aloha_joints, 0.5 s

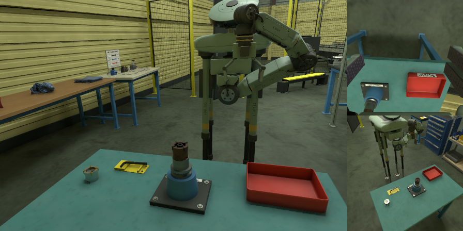R joints -81 115 41 117 41 115 121, 479 51 280, 0 0 -100, 0 100 0, 120. Torso joints 604. Base. Camera 1406 6 451, -91 -25 -32, -24 97 -5
[-1.420, 2.004, 0.707, 2.039, 0.712, 2.008, 2.117, 1.00, 0.604, 0.000, 0.000, 0.000]

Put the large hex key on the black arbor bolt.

[-1.424, 2.003, 0.702, 2.039, 0.708, 2.012, 2.117, 1.00, 0.604, 0.093, -0.053, 0.000]
